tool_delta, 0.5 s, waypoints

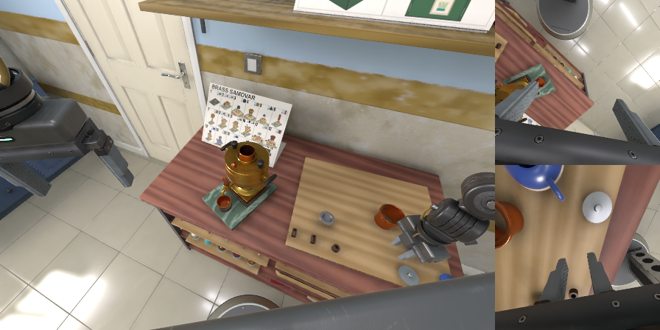R 460 617 185, 0 100 -1, 7 -1 -100, 30. L -242 238 167, 0 100 0, -99 0 -13, 110. Camera 1539, 0 77 64, 100 0 0

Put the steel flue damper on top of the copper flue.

R559555562500500486500 L500500500
